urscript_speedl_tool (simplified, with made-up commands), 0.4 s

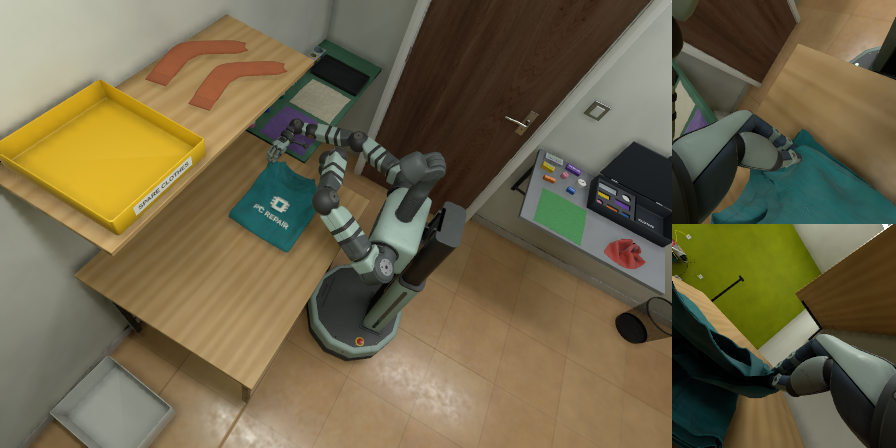R -13 1313 1113, -35 71 -61, -37 -70 -61, 0, tips 11 31 105, 16 42 105, 2 42 106, -11 38 102. L 208 1307 980, -25 90 -36, -51 -44 -74, 0, tips 13 -29 106, 17 -42 105, 6 -41 107, -10 -39 103. Base. Camera 1429, 17 83 53, 98 -20 0

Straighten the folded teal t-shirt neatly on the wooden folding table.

right: speedl(in_tool([-0.003, 0.056, -0.066, 0.06, 0.00, 0.00]), a=5)
right: rq_move(255)
right: set_thumb([0.000, 0.000, 0.000])
right: set_index([0.000, 0.000, 0.000])
right: set_middle([0.000, 0.000, 0.000])
right: set_ring([0.000, 0.000, 0.000])
left: speedl(in_tool([0.000, 0.030, -0.077, -0.10, 0.01, -0.05]), a=5)
left: rq_move(255)
left: set_thumb([0.000, 0.000, 0.000])
left: set_index([0.000, 0.000, 0.000])
left: set_middle([0.000, 0.000, 0.000])
left: set_ring([0.000, 0.000, 0.000])
set_base([0.000, 0.000, 0.000])
